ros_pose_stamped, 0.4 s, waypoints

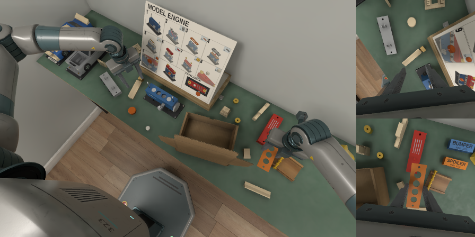R 546 -372 935, 0 0 -100, -1 -100 0, 48. L 549 304 956, 0 -1 -100, 91 -41 0, 68. Base. Camera 270 -159 1698, 27 23 -94, 50 -86 -7
right_pose: {position: {x: 0.5462, y: -0.3724, z: 0.9354}, orientation: {x: 1.000, y: -0.005, z: 0.001, w: 0.000}}
right_gripper: {position: 0.0476}
left_pose: {position: {x: 0.5490, y: 0.3042, z: 0.9558}, orientation: {x: 0.840, y: 0.542, z: -0.002, w: 0.003}}
left_gripper: {position: 0.0676}
base: {forward: 0.0000, left: 0.0000, turn_left: 0.000}

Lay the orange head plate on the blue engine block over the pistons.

right_pose: {position: {x: 0.5535, y: -0.2090, z: 0.9715}, orientation: {x: 0.964, y: 0.265, z: -0.002, w: -0.001}}
right_gripper: {position: 0.0426}
left_pose: {position: {x: 0.5158, y: 0.4451, z: 0.9353}, orientation: {x: 0.834, y: 0.552, z: 0.001, w: 0.000}}
base: {forward: 0.0000, left: -0.0002, turn_left: 0.000}
